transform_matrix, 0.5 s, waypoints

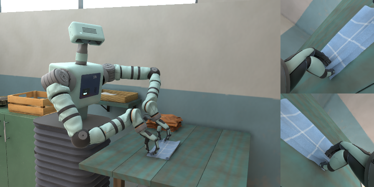R 491 -32 819, 2 0 -100, 100 -3 2, 19, tips 13 24 105, 18 55 105, 3 56 105. L 480 182 819, -3 -1 -100, -100 -9 3, 19, tips 13 -24 104, 18 -55 105, 3 -56 106. Base. Camera 935 -1215 1324, -39 90 -16, 91 40 3
right matrix: 0.032 0.999 0.023 0.491 0.999 -0.032 -0.005 -0.032 -0.004 0.023 -1.000 0.819; gripper: 0.019; thumb: 0.013 0.024 0.105; index: 0.018 0.055 0.105; middle: 0.003 0.056 0.105
left matrix: 0.095 -0.995 -0.028 0.480 -0.995 -0.095 -0.009 0.182 0.006 0.029 -1.000 0.819; gripper: 0.019; thumb: 0.013 -0.024 0.104; index: 0.018 -0.055 0.105; middle: 0.003 -0.056 0.106
base: 0.000 0.000 0.000

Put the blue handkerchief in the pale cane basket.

right matrix: 0.079 0.968 -0.239 0.484 0.997 -0.078 0.015 -0.018 -0.004 -0.239 -0.971 0.821; middle: 0.003 0.055 0.105
left matrix: 0.093 -0.966 -0.241 0.471 -0.996 -0.088 -0.031 0.172 0.009 0.243 -0.970 0.821; gripper: 0.020; thumb: 0.013 -0.023 0.105; index: 0.018 -0.056 0.105; middle: 0.003 -0.056 0.105
